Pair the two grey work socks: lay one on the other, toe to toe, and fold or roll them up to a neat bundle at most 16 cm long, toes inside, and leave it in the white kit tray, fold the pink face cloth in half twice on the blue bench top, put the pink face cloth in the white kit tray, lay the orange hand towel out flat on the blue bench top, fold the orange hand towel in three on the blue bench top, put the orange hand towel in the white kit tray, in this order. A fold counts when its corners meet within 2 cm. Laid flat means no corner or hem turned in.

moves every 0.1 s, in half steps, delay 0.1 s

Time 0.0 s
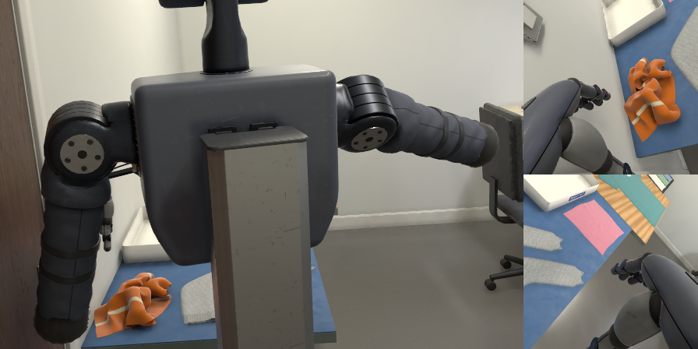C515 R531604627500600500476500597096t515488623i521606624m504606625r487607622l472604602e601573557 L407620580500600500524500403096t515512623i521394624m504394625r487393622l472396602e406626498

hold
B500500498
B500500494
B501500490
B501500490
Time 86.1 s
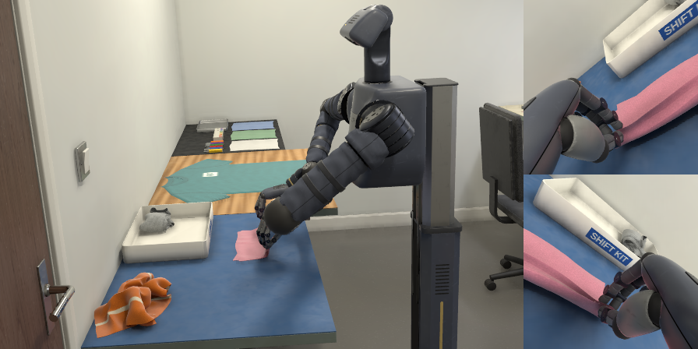C515 R497677754463593499407463498000t516538623i522552625m504553625r487547622l472550609e561598819 L498677699463593499593537502000t516462624i521448625m503449624r488453622l473451609e508632626

R560516500501500505500 L560518500500500504500e556560503
R556512500500500504500 L557512501500500504500e574566492
R547508500500500504500 L548508501e576562489
R528504500 L529506498e546536492
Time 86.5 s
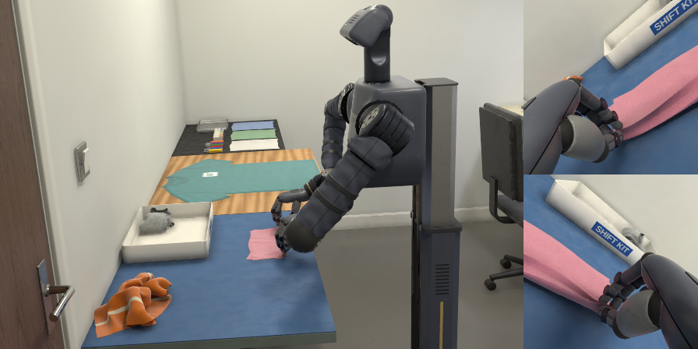C515 R509679754459591499409459498000t516538623i522552625m504553625r487547622l472550609e564598819 L510680699460592499592540502000t516462624i521448625m503449624r488453622l473451609e522646626

R510502499
hold
hold
hold
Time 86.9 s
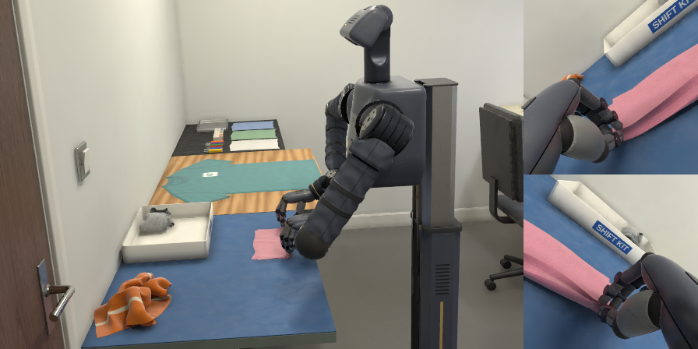C515 R510680754459591499409459498000t516538623i522552625m504553625r487547622l472550609e565598819 L511680699460592499591540502000t516462624i521448625m503449624r488453622l473451609e524647625

L497504501501500505500
L491508499501500510500e511506497
L487508499500500507500e516510493
L485504498500500504500e511508493
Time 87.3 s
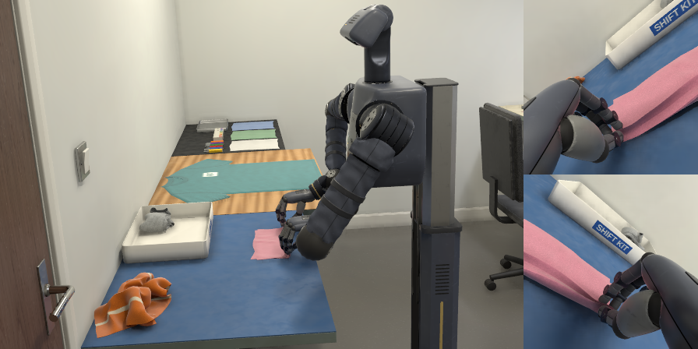C515 R510680754459591499409459498000t516538623i522552625m504553625r487547622l472550609e564598819 L509681699455590499589545502000t516462624i521448625m503449624r488453622l473451609e526648624

L484502500499500506500e509506493
L487502499e509504493
L493500500501500503500
L498500499
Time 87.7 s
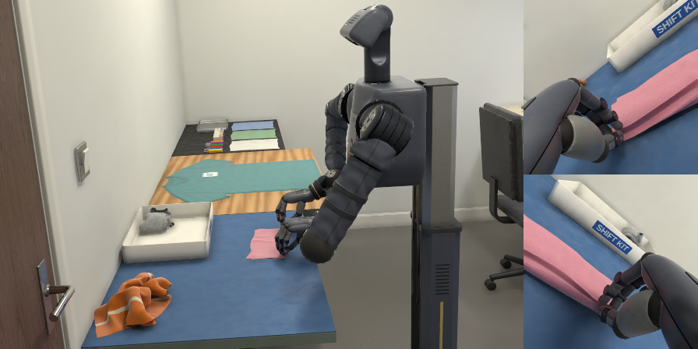C515 R510680754459591499409459498000t516538623i522552625m504553625r487547622l472550609e564598819 L506681699453588499588547502000t516462624i521448625m503449624r488453622l473451609e527649623

hold
hold
L498500499500500493500e506504494
L497500501501502487500e512506488
L497498501500504479500e516508484
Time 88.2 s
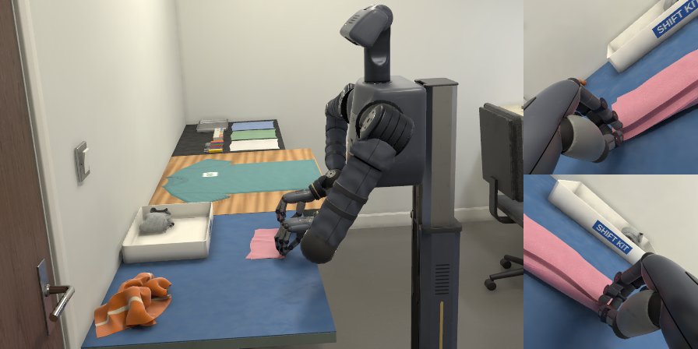C515 R510680754459591499409459498000t516538623i522552625m504553625r487547622l472550609e564598819 L506682699456590499590544502000t516462624i521448625m503449624r488453622l473451609e529650622

L497498498499504474500e522512483
L497500498499504469500e523512484
L496500500501506470500
L496502500501506470500
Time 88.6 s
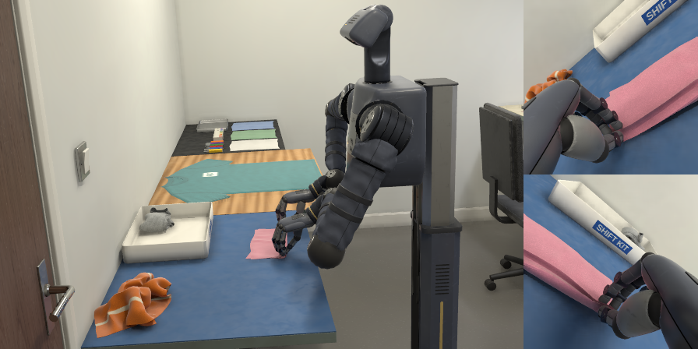C515 R510680754459591499409459498000t516538623i522552625m504553625r487547622l472550609e564598819 L506682699475597500597525499000t516462624i521448625m503449624r488453622l473451609e533652619

L496504500500504472500
L497504501499504478500
L498506499500504484500
R500500500 L498504499501500491500
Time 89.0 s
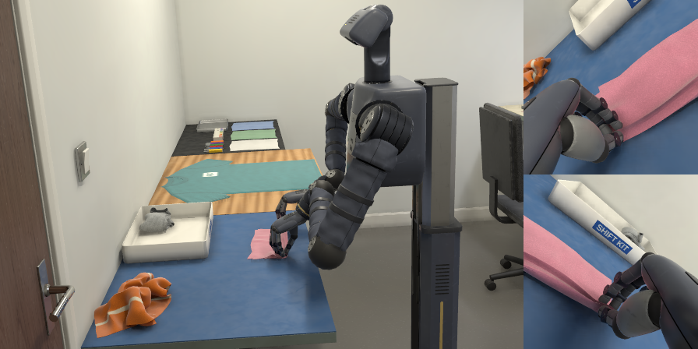C515 R510680754459591499409459498000t516538623i522552625m504553625r487547622l472550609e564598819 L506683699494600501600506496000t516462623i521447625m503449624r488453622l473451609e532651618

L500502500499500497500
hold
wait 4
L500502500
hold
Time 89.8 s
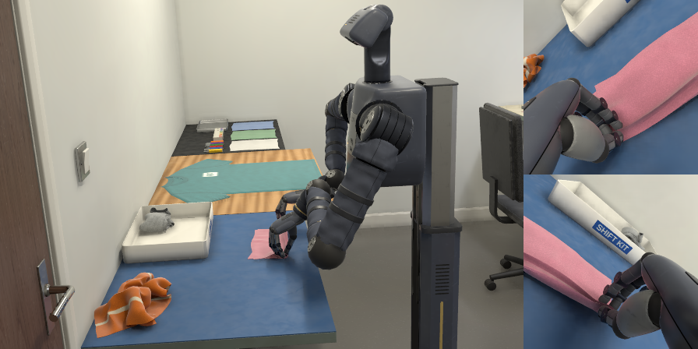C515 R510680754459591499409459498000t516538623i522552625m504553625r487547622l472550609e564598819 L506683699496600500600504495000t516462623i521447625m503449625r488453622l473451609e532651618

hold
Lt501485495m501504499
Lt500491497i499504498m501499500r499495501l499495501
Lt499503500i500493500m500491501r500490500l498488501
Lt499511501i500485501m500485501r499478502l498482500
Lt499514501i500486500m500486500r500484500l500486500
L498502499t499511501i500488500m500487500l501492499
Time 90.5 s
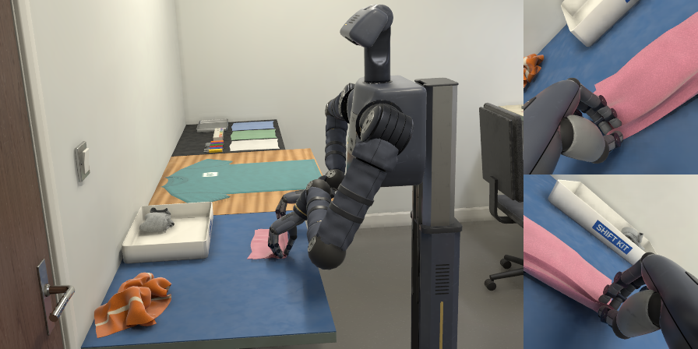C515 R510680754459591499409459498000t516538623i522552625m504553625r487547622l472550609e564598819 L506683699496600500600504495012t515467624i521439626m504439625r487438623l471438610e532651618

Lt500504500i500493499m500491500r501497499l502495499
Lt500502500
Li500501500
Ll500499500
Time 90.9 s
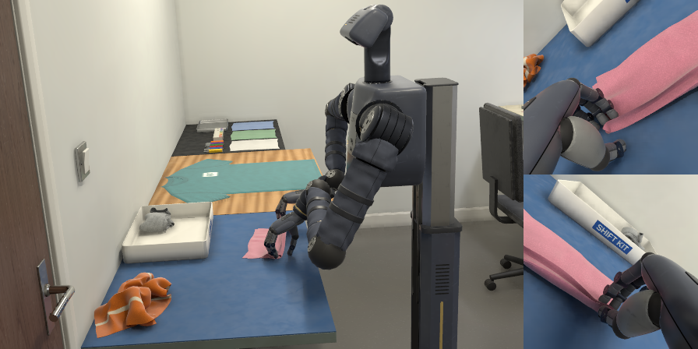C515 R510680754459591499409459498000t516538623i522552625m504553625r487547622l472550609e564598819 L506683699496600501600504495029t515473624i521430625m504429625r488432622l473431609e532651618

Li500503501m500500501
Li500502500m500501501
Lm500502501
hold
Lm500502501
hold
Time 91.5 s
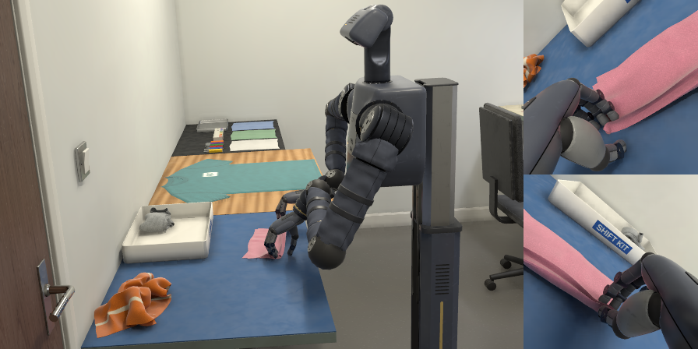C515 R510680754459591499409459498000t516538623i522552625m504553625r487547622l472550609e564598819 L506683699496600500600504495027t515474624i521433625m504432626r488432622l473430609e532651618

Lm500502500
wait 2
L500490500500498500500t500509500i500491500m500491500r500491500l500491500
L501480498499494497500t500520500i500482500m500481500r500485500l500483500
L497476498499492497500t500525500i500476500m500476500r500478500l499477498
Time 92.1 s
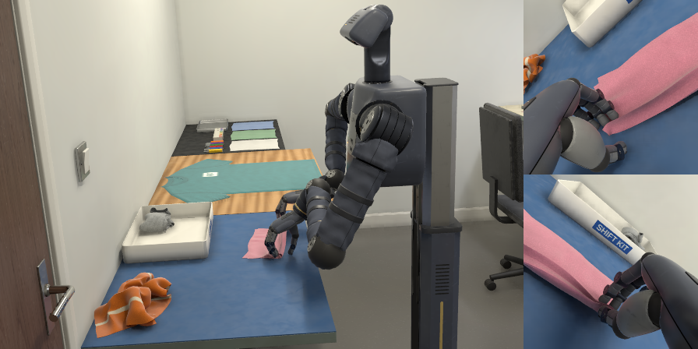C515 R510680754459591499409459498000t516538623i522552625m504553625r487547622l472550609e564598819 L506681699497600500600503497042t515482624i521425625m504424626r488425622l472422609e532651619

L491482499501492498500t500519500i500481500m500481500l500483498
L485490498500490500500r500487499
L480496498500490500500l501497499
L479498497500490500500
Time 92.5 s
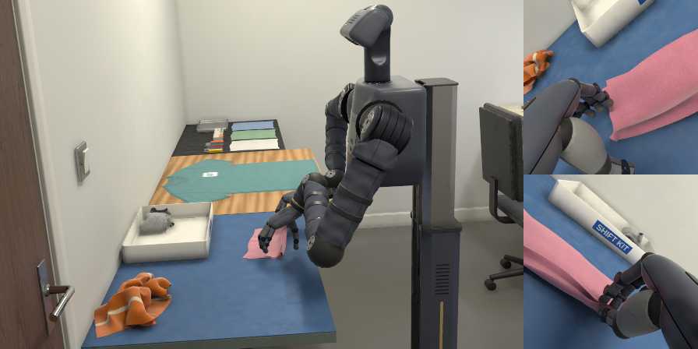C515 R510680754459591499409459498000t516538623i522552625m504553625r487547622l472550609e564598819 L503679699497600500600503504079t515501624i521406625m504406626r488406622l472405607e531651621

L479498497500490500500l500499500
L480500498498490499500
L480500498499490497500
L480498498501490498500
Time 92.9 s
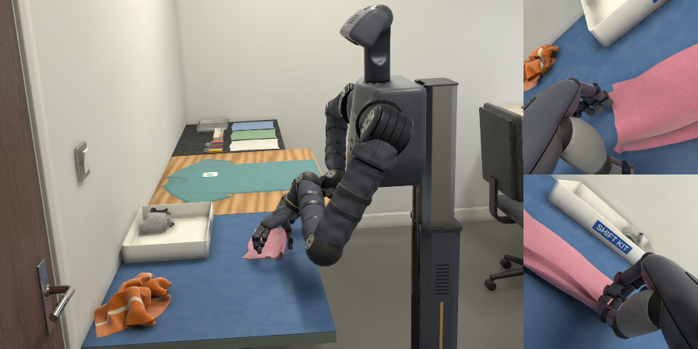C515 R510680754459591499409459498000t516538623i522552625m504553625r487547622l472550609e564598819 L499678698499600500599501512080t515501624i521406625m504406626r488405621l473405607e531651623

L481498496500490500500
L481500496500490500500
L481504496500492500500e491496504
L488508497
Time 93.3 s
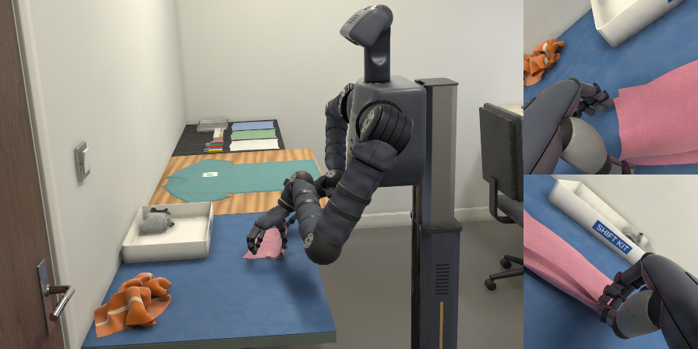C515 R510680754459591499409459498000t516538623i522552625m504553625r487547622l472550609e564598819 L494679698499600500598501519080t515501624i521406625m504406626r488405621l473405607e530650625

L494510499500498500500
hold
hold
L500500500
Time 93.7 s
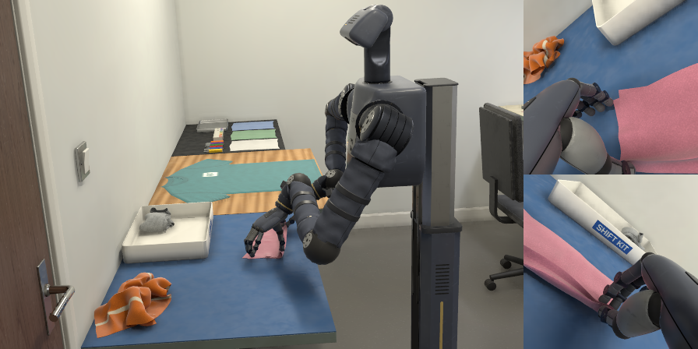C515 R510680754459591499409459498000t516538623i522552625m504553625r487547622l472550609e564598819 L494680697499600500598501520080t515501624i521406625m504406626r488405621l473405607e529650624

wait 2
L496504502
L493510505501502503500
L494514506
L499514502500500500500
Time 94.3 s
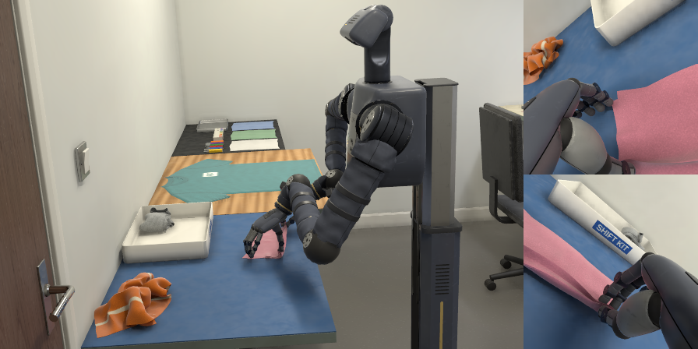C515 R510680754459591499409459498000t516538623i522552625m504553625r487547622l472550609e564598819 L492681698498600500598502519080t515501624i521406625m504406626r488405621l473405607e530651625

L500510500
hold
hold
hold
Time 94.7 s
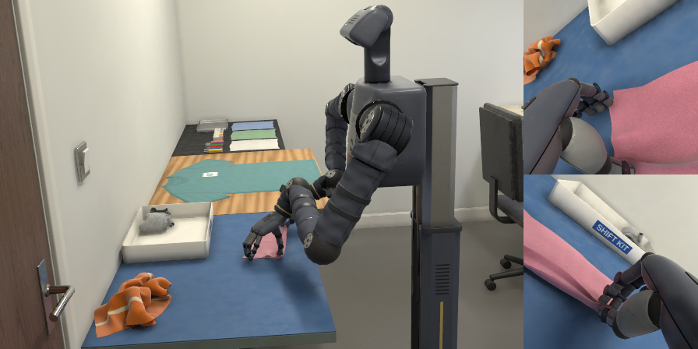C515 R510680754459591499409459498000t516538623i522552625m504553625r487547622l472550609e564598819 L492683698498600500598502520080t515501624i521406625m504406626r488405621l473405607e530651625

hold
L500502500
L500504500
L501504498
L501504498
hold
L500504500
hold
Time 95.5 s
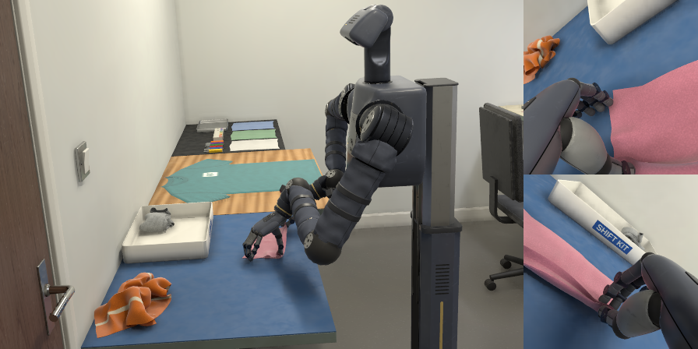C515 R510680754459591499409459498000t516538623i522552625m504553625r487547622l472550609e564598819 L492683698499600500598501520080t515501624i521406625m504406626r488405621l473405607e530651624

hold
Lt500509500i500491500m500492500r500493500l499493496
Lt500510499
Lt501511498r500493500
Lt501507498
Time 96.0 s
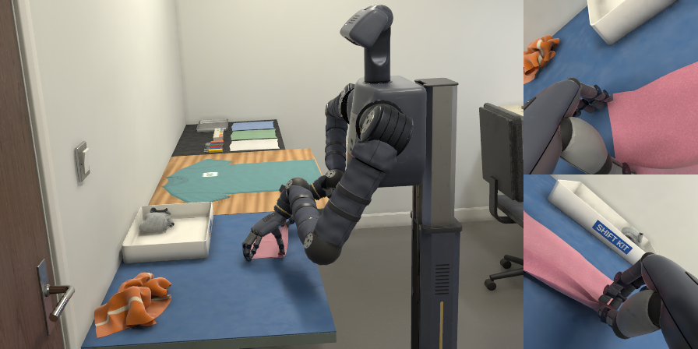C515 R510680754459591499409459498000t516538623i522552625m504553625r487547622l472550609e564598819 L492683698499600500598501520096t515510623i521397625m504398626r488398621l472402606e530651625

L501506498
Lt501501499m500499500
Lt501499500
L500504500t500497501m500499500
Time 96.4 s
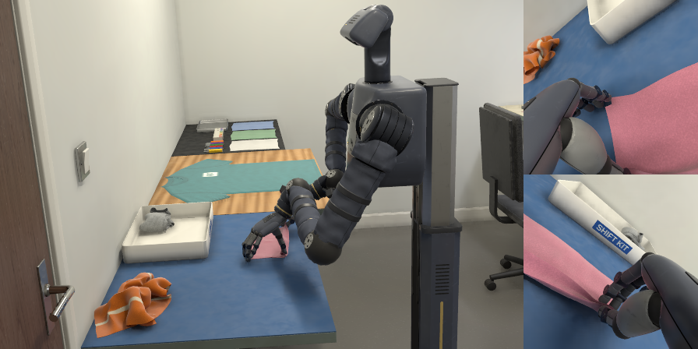C515 R510680754459591499409459498000t516538623i522552625m504553625r487547622l472550609e564598819 L492684698498600500598502519096t515513622i521397625m504398625r488397621l472402605e530651624

Lt501495501
L500506500t501493502
Lt501493502
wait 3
L498494499t500495501
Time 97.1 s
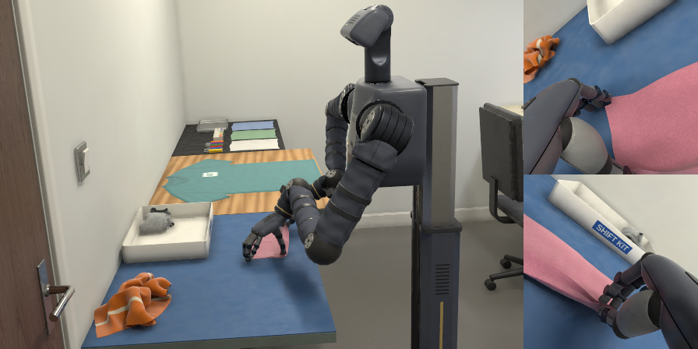C515 R510680754459591499409459498000t516538623i522552625m504553625r487547622l472550609e564598819 L493684698499600500598501520096t515510623i521397625m504397625r488397621l472402605e530651625

L499488497
L498484499499500502500
L499482497t500502500
L500488500t500503500
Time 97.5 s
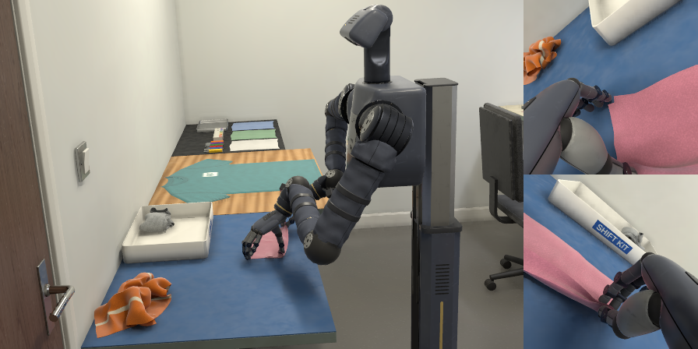C515 R510680754459591499409459498000t516538623i522552625m504553625r487547622l472550609e564598819 L492681698498600499598502520093t516505624i521397625m504397625r488397621l472401605e530651625

Lt500503500
L500500500
Lt500501500
Lt500494500i500503500m500504500r500505500l500503501
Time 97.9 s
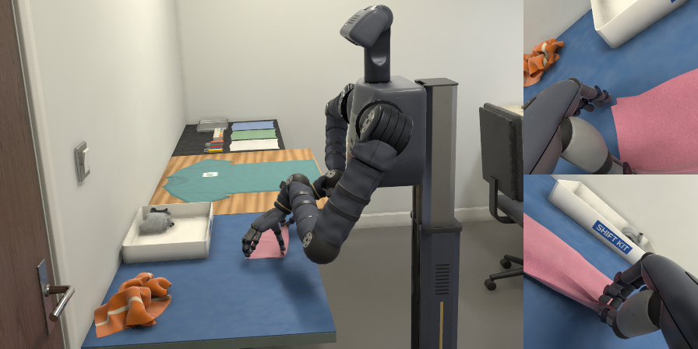C515 R510680754459591499409459498000t516538623i522552625m504553625r487547622l472550609e564598819 L492680698498600499598502520096t515509624i521397625m504397625r488397621l472401605e529650625

L503498502497498501500i500509500m500505500
L507496504496496500500i500505500r500505500l500502501
L509494505496494500500t499497500i500504500m500505500r500504500
L508494502497494498500m500501500r500506500l499499500
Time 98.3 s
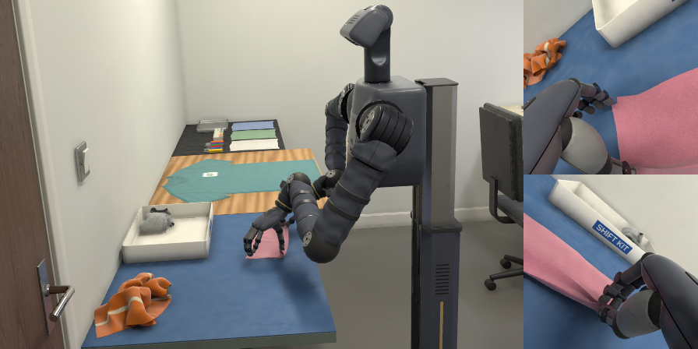C515 R510680754459591499409459498000t516538623i522552625m504553625r487547622l472550609e564598819 L493679699498600497597502522084t515503624i521404625m504402625r488403621l473406607e530651628

L508496502497496498500t500493501i500504500m500501500r500506500l500501500
L510496503496496500500t500499500i500501500m500502500r500501500l500499500
L509500505496496500500t500494500i500502500r500502500l500501501
L509502505497496498500t500502500i500499500r500497500l500498500
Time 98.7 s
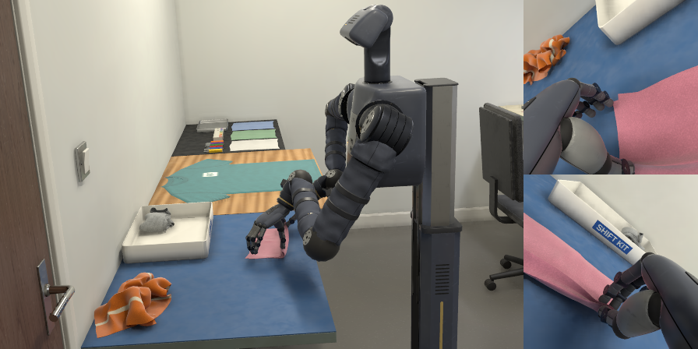C515 R510680754459591499409459498000t516538623i522552625m504553625r487547622l472550609e564598819 L495679699499600494597502525078t515499625i521407626m504405625r488407621l472405607e530651631

Lt500502500m500501500r500498500l500499500
hold
hold
hold
L501508494
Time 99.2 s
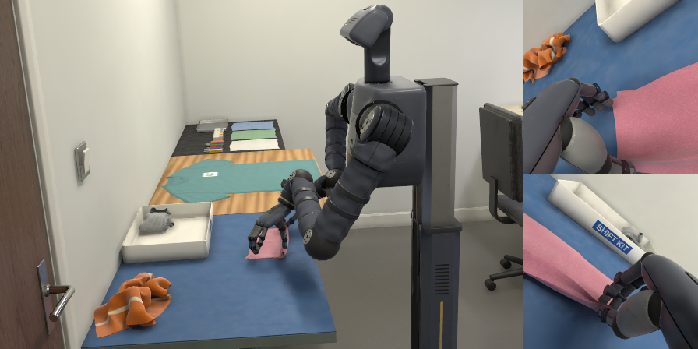C515 R510680754459591499409459498000t516538623i522552625m504553625r487547622l472550609e564598819 L496679700500600493596502526079t515500625i521406626m504405625r488405621l472406607e530651632

L502516489497500501500
L502520489
L500520496
L501512498
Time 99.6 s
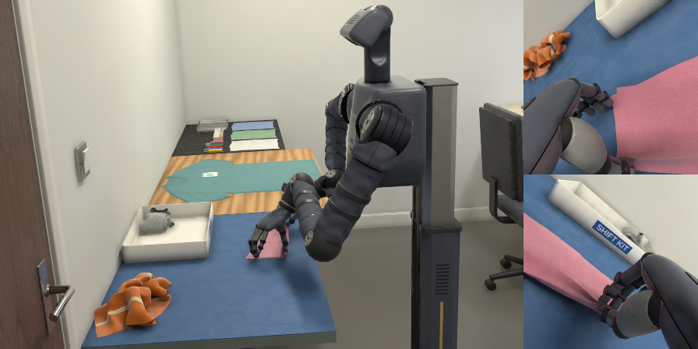C515 R510680754459591499409459498000t516538623i522552625m504553625r487547622l472550609e564598819 L496682698500600492596502526079t515500625i521406626m504405625r488405621l473406607e532652630

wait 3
L500502500
L500504500
hold
L501506498
Lt501501500
Lt501501499
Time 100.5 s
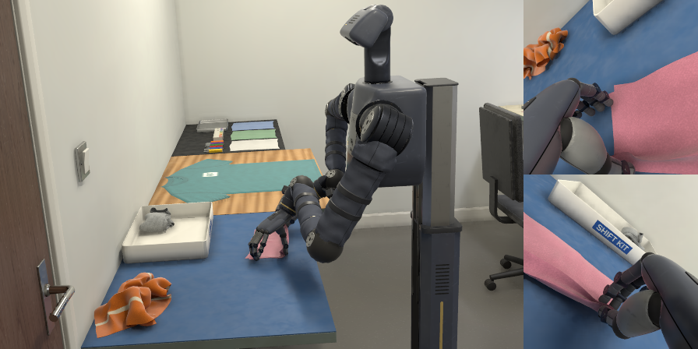C515 R510680754459591499409459498000t516538623i522552625m504553625r487547622l472550609e564598819 L496683698500600492596502526079t515500625i521406626m504405625r488405621l473406607e532652630

hold
hold
Lt501501500
Lt501509500i500491500m500493500r500492500l500493497
L500506500t501514499i500487498m500489500r500490500l499490495
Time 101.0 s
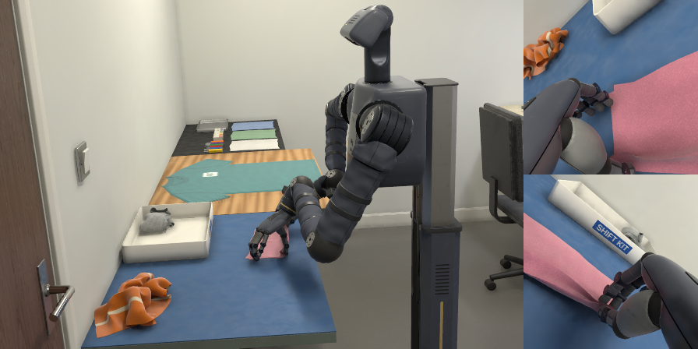C515 R510680754459591499409459498000t516538623i522552625m504553625r487547622l472550609e564598819 L496683698500600492596502526080t515501624i521406626m504405625r488405621l473406607e532652630

Lt501514497i500488497r500490500l500493496
Lt502510497i500496499l499495497
L501504498l500498499
Lt501501499
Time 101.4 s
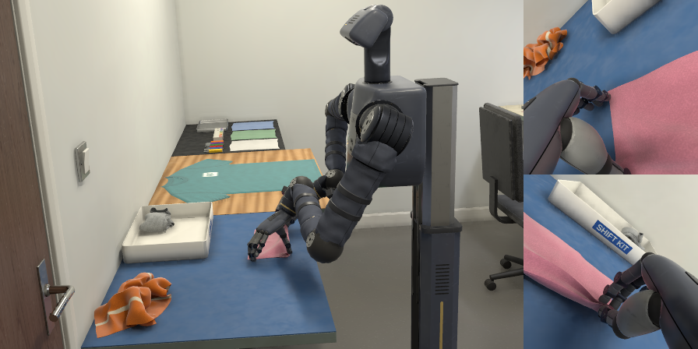C515 R510680754459591499409459498000t516538623i522552625m504553625r487547622l472550609e564598819 L496684698500600492596502526096t516516621i521394624m504395625r487394622l473399604e532652630

L500504500t500498500
L500506500t500496501
Lt503495502i500501500
Lt504493502
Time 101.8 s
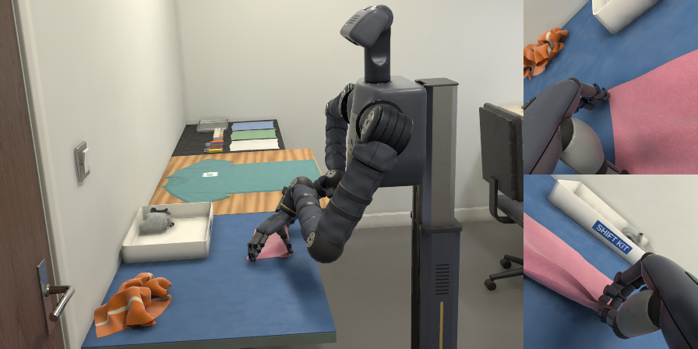C515 R510680754459591499409459498000t516538623i522552625m504553625r487547622l472550609e564598819 L496684698500600492596502526096t516516621i521394624m504394625r487394622l472396603e532652630

Lt504492503
Lt504492503i500501501m500501500
Lt503492502
Lt504493501i499502500
Lt502494501
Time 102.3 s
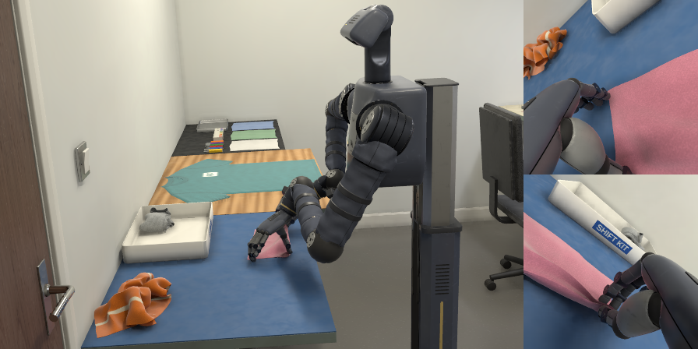C515 R510680754459591499409459498000t516538623i522552625m504553625r487547622l472550609e564598819 L497684698500600492597502526096t518513622i521394624m504395625r487394622l472396603e532652630

Li500502500
L499506497499498502500t502498500i500501500
Lt500497500i500504501
L498506499i500505502
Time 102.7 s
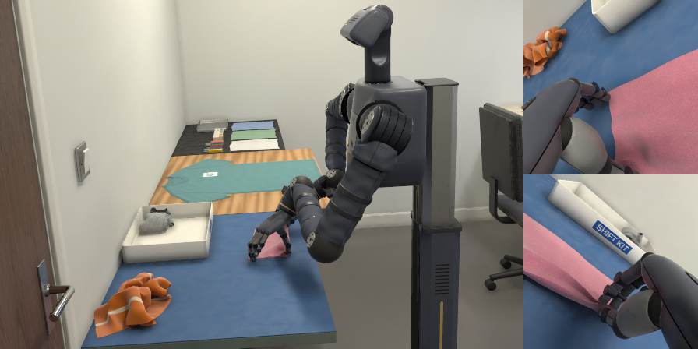C515 R510680754459591499409459498000t516538623i522552625m504553625r487547622l472550609e564598819 L497684698501600493596501527096t519510623i521396624m504395625r487394622l472396603e532652630

Lt500497501i500507503
Li500508502
hold
Lt500497501
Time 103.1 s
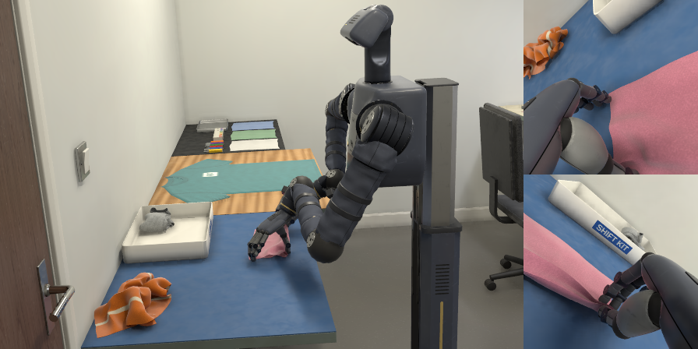C515 R510680754459591499409459498000t516538623i522552625m504553625r487547622l472550609e564598819 L496684698500600493596502527096t518509623i520401626m504395625r487394622l472396603e532652630

Li501504501
L501506498t499497500i501504501
hold
Lt499498500
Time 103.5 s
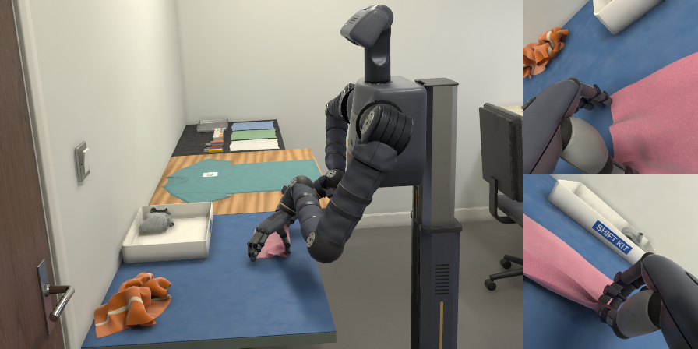C515 R510680754459591499409459498000t516538623i522552625m504553625r487547622l472550609e564598819 L496684698500600492596502527094t518508623i521403626m504395625r487394622l472396603e532652630

hold
hold
Li500504501
Lt499499501
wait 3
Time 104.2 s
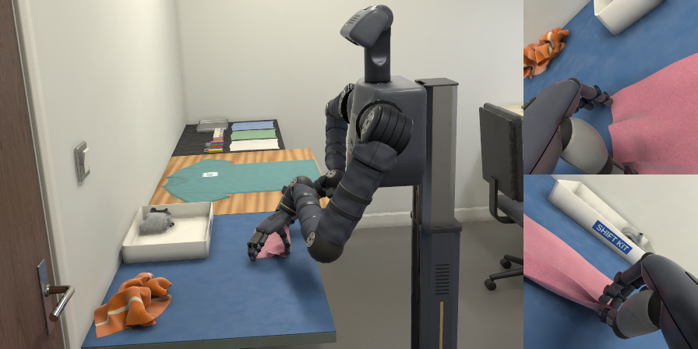C515 R510680754459591499409459498000t516538623i522552625m504553625r487547622l472550609e564598819 L496683698499600492596503527093t517508623i521405627m504395625r487394622l472396603e532652630

Lt499499500
Lt499500499
hold
Li501502500
hold
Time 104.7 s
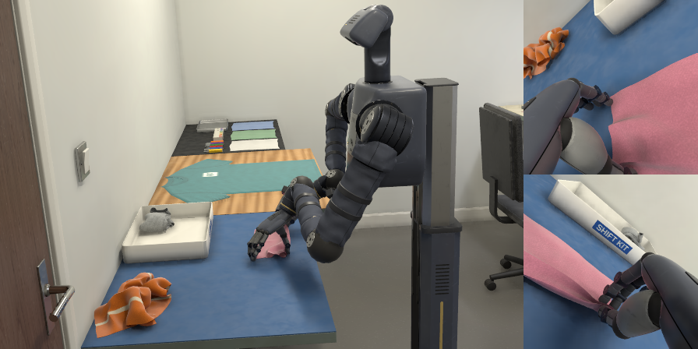C515 R510680754459591499409459498000t516538623i522552625m504553625r487547622l472550609e564598819 L496684698499600492596503527093t516508623i521404627m504395625r487394622l472396603e532652630

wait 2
Li500503501
Li500504501
hold
L501508498i500503501
hold
L501506498
hold
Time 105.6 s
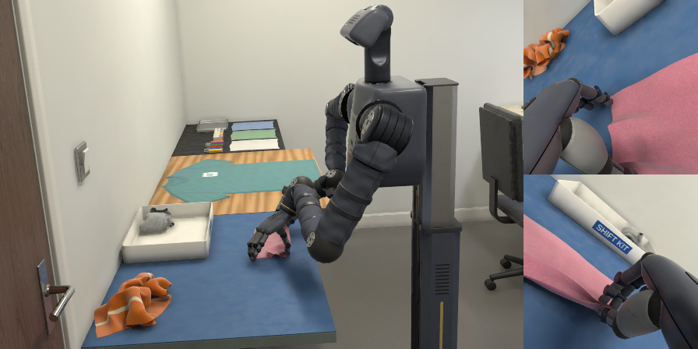C515 R510680754459591499409459498000t516538623i522552625m504553625r487547622l472550609e564598819 L496684698499600492596503527093t516508622i521405627m504395625r487394622l472396603e532652630

Li500502500
Li500501500
Li500500499
hold
Li501500500
L501508498i500502501
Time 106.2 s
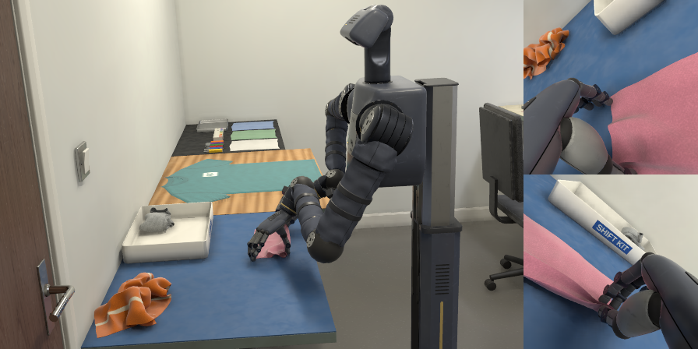C515 R510680754459591499409459498000t516538623i522552625m504553625r487547622l472550609e564598819 L496684698499600492596503527093t516508622i521404626m504395625r487394622l472396603e532652630

Li500503501
L501506498i500502500
Li500502500
hold
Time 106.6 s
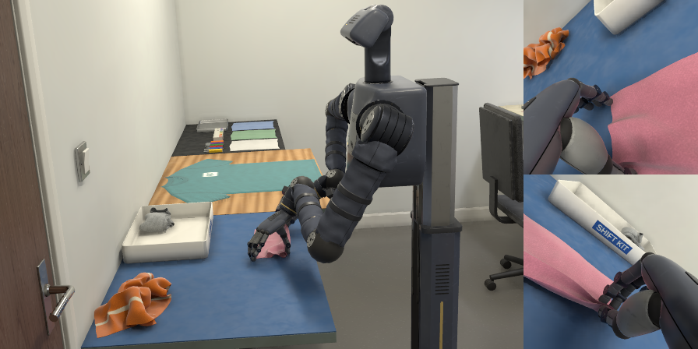C515 R510680754459591499409459498000t516538623i522552625m504553625r487547622l472550609e564598819 L496684698499600492596503527093t516508622i521404626m504395625r487394622l472396603e532652630

Li500502501
Li500503501
Li500504501
hold
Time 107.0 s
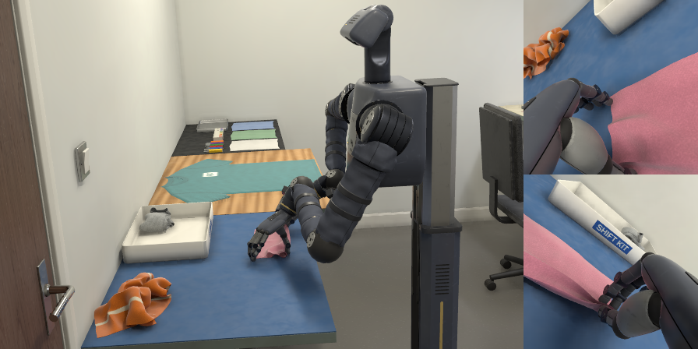C515 R510680754459591499409459498000t516538623i522552625m504553625r487547622l472550609e564598819 L496684698499600492596503527093t516508622i521404627m504395625r487394622l472396603e532652630

hold
L501492498503500499500t500498501r500501500
L501484498504502498500
L499478497504502498500t499501501i500497500r500501500
L499474497504504500500t499503501i500490498
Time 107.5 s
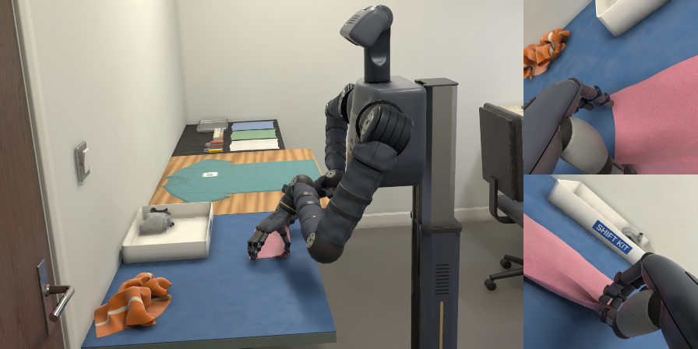C515 R510680754459591499409459498000t516538623i522552625m504553625r487547622l472550609e564598819 L496681698500600494597502526090t516507623i521407627m504395625r488395622l472396603e532652629

L497474494504510500500t499504500i500490498
L494474487504516500500i500493498
L492474482504522500500
L492476479504524500500
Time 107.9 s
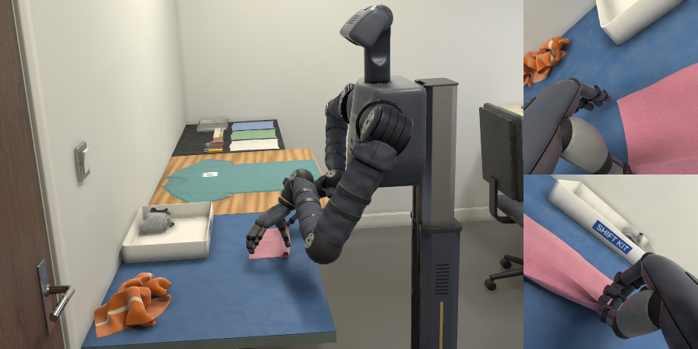C515 R510680754459591499409459498000t516538623i522552625m504553625r487547622l472550609e564598819 L495676696499600498599501517096t515510623i521397625m504395625r488395622l472396603e530650623

L493480480503522499500
L495484485503518499500
hold
L498498499500502500500
